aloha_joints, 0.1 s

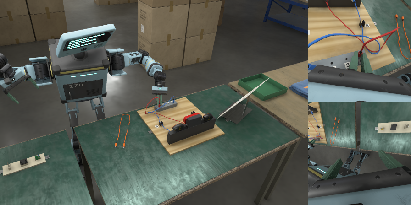R joints 149 67 -81 103 -52 102 -150, 418 -306 1164, 4 41 -91, 35 -86 -37, 110. L joints 138 136 -118 131 95 -44 -32, 319 484 861, 71 -26 -66, -35 -94 0, 11. Torso joints 371. Base. Camera 1623 -102 1897, -75 31 -58, 36 93 4
[2.413, 2.372, -2.052, 2.283, 1.651, -0.768, -0.567, 0.10, 2.599, 1.169, -1.406, 1.805, -0.910, 1.788, -2.617, 1.00, 0.371, 0.000, 0.000, 0.000]

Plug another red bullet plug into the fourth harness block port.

[2.408, 2.365, -2.045, 2.284, 1.648, -0.775, -0.556, 0.00, 2.599, 1.169, -1.406, 1.805, -0.910, 1.788, -2.617, 1.00, 0.371, 0.000, 0.000, 0.000]
